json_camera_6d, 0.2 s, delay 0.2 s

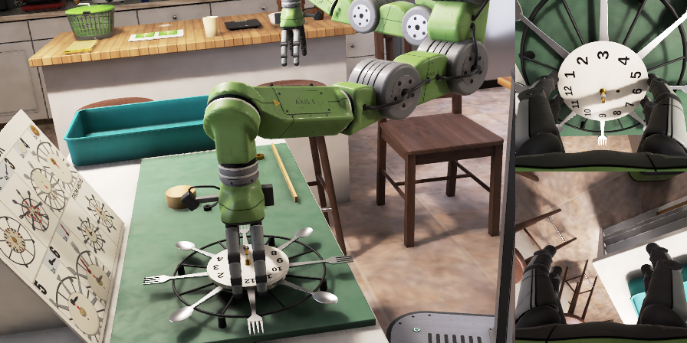R 114 -354 1886, 8 93 37, -23 38 -90, 126, tips 18 -74 147, 18 74 147, -18 74 147, -18 -74 147. L -15 150 978, 8 93 37, -5 -36 93, 123, tips 19 72 147, 18 -66 147, -18 -66 147, -18 71 146. Base. Camera 1362, -8 -93 -37
{"right": {"position": [0.114, -0.354, 1.886], "rotation": [0.971, 0.011, -0.240, -0.226, 0.377, -0.898], "gripper": 0.126, "thumb": [0.018, -0.074, 0.147], "index": [0.018, 0.074, 0.147], "middle": [-0.018, 0.074, 0.147], "ring": [-0.018, -0.074, 0.147]}, "left": {"position": [-0.015, 0.150, 0.978], "rotation": [-0.996, 0.092, -0.015, -0.048, -0.363, 0.931], "gripper": 0.123, "thumb": [0.019, 0.072, 0.147], "index": [0.018, -0.066, 0.147], "middle": [-0.018, -0.066, 0.147], "ring": [-0.018, 0.071, 0.146]}, "base": [0.000, 0.000, 0.000]}

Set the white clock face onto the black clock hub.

{"right": {"position": [0.114, -0.354, 1.886], "rotation": [0.971, 0.010, -0.241, -0.226, 0.377, -0.898], "gripper": 0.126, "thumb": [0.018, -0.074, 0.147], "index": [0.018, 0.074, 0.147], "middle": [-0.018, 0.074, 0.147], "ring": [-0.018, -0.074, 0.147]}, "left": {"position": [-0.015, 0.150, 0.979], "rotation": [-0.994, 0.102, -0.026, -0.062, -0.367, 0.928], "gripper": 0.126, "thumb": [0.019, 0.075, 0.147], "index": [0.018, -0.069, 0.147], "middle": [-0.018, -0.069, 0.147], "ring": [-0.018, 0.072, 0.146]}, "base": [0.000, 0.000, 0.000]}
